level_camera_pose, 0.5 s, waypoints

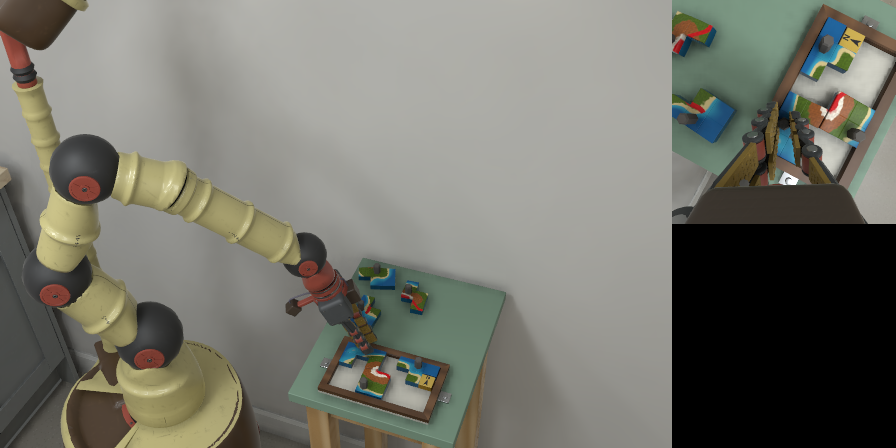R -2 1265 1110, 37 93 5, 13 0 -99, 13. Camera 1313, -3 65 76, 100 5 0
R499816528537593505513500401013

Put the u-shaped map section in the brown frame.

R499816528537593505513500401030
